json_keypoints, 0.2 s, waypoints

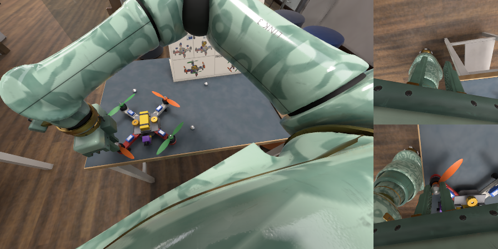R 371 96 82, -1 0 -100, 99 -14 -1, 17. L 375 404 122, 0 0 -100, 75 -67 0, 33. Base. Head -29 60. Camera 150 -31 435, 44 -24 -87, -48 -88 0
{"right": {"points": [371.7, 95.3, 202.0, 352.9, 98.3, 82.1, 389.3, 93.0, 81.9]}, "left": {"points": [374.9, 403.6, 242.0, 394.5, 386.3, 121.9, 355.2, 421.4, 122.0]}, "base": [0.0, 0.0, 0.000], "head": [-0.498, 1.050]}

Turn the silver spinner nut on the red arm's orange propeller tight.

{"right": {"points": [370.8, 94.8, 201.5, 357.5, 103.9, 81.6, 382.2, 85.5, 81.4]}, "left": {"points": [374.6, 403.4, 242.2, 394.3, 386.1, 122.2, 355.0, 421.2, 122.3]}, "base": [-0.1, 0.0, 0.000], "head": [-0.496, 1.049]}
